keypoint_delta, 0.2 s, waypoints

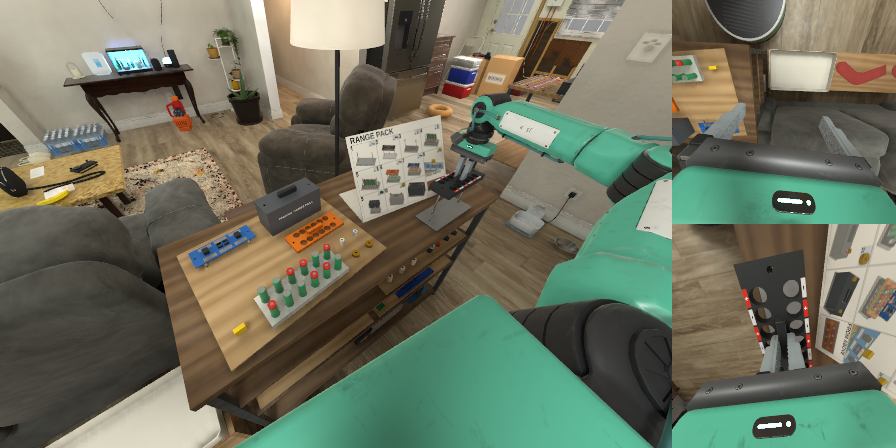R 414 428 656, -1 100 0, -59 0 81, 11. L -473 232 68, 0 100 0, -89 0 -46, 110. Base. Head -28 45. Camera 598, 0 71 71, 100 0 0

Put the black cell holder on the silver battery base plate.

R500502499494500511506500493 L500500500500500500500500500 B500501500 E501500
